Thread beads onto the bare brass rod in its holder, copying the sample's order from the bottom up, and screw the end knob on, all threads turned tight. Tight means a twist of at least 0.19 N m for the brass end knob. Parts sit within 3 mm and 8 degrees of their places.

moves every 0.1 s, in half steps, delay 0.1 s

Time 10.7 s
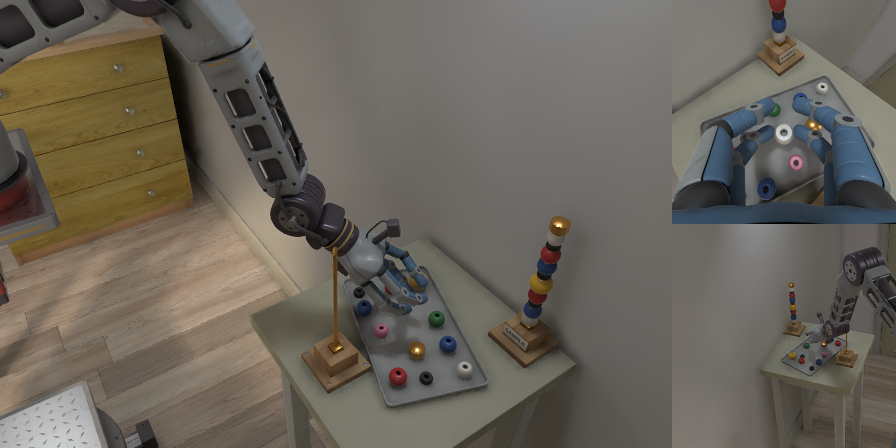C539 R531664410574566488485500401019t518483647i518518646m482518647r482481647e445541424

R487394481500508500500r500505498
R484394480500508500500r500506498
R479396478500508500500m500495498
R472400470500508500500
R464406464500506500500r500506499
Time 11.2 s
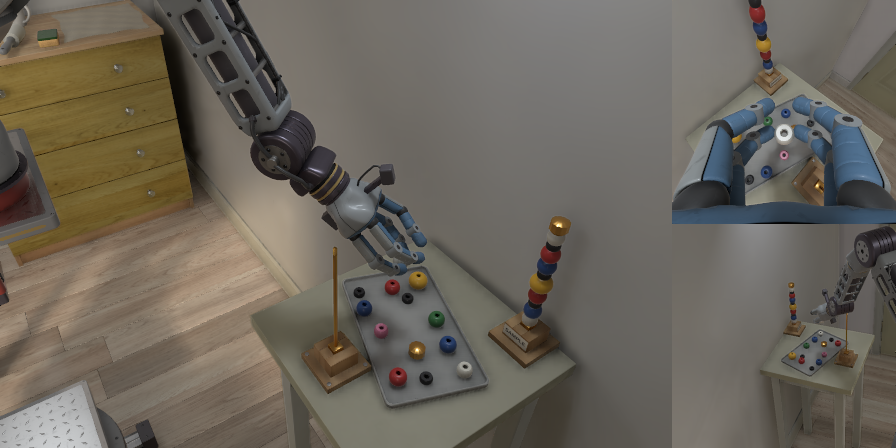C539 R527636404574566483478500403019t518483647i518518646m482518647r482481646e431519424

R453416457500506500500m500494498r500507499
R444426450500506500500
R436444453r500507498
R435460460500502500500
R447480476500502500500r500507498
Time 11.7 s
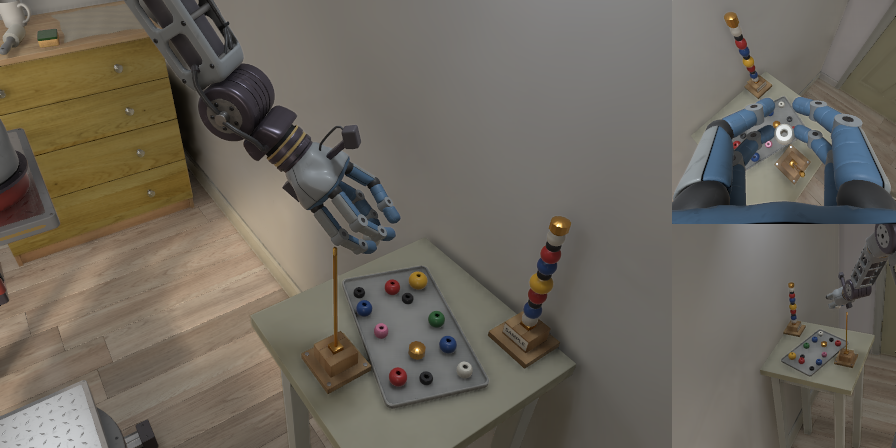C539 R512617393573565480474500404019t518483647i518518646m482518647r482481647e414502420

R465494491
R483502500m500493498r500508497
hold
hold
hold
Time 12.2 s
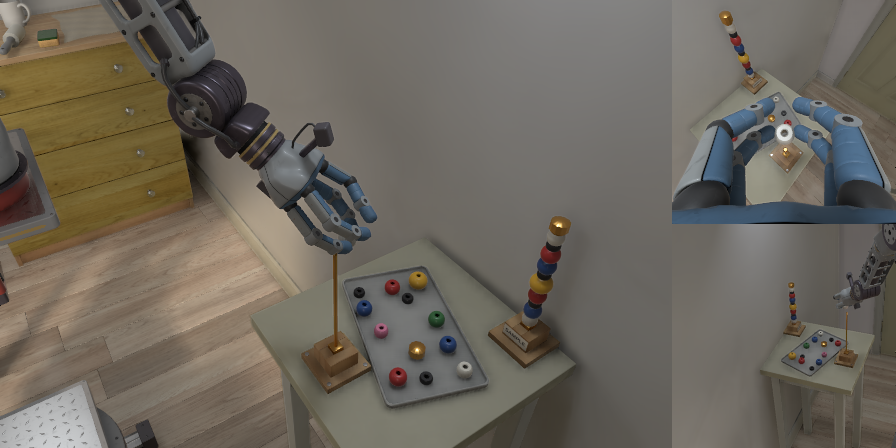C539 R506616391573565479473500404019t518483647i518518646m482519647r482482647e408498419

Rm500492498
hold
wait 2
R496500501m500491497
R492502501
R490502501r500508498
